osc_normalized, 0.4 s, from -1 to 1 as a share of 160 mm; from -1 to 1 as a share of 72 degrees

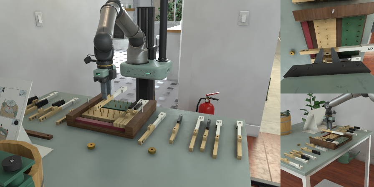R 692 127 122, 0 0 -100, -100 0 0, 25. Base. Camera 1490 601 464, -87 -35 -34, -37 93 0

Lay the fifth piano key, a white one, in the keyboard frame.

[-0.017, 0.363, -0.090, 0.000, 0.000, 0.000, 0.76, 0.000, 0.000, 0.000]
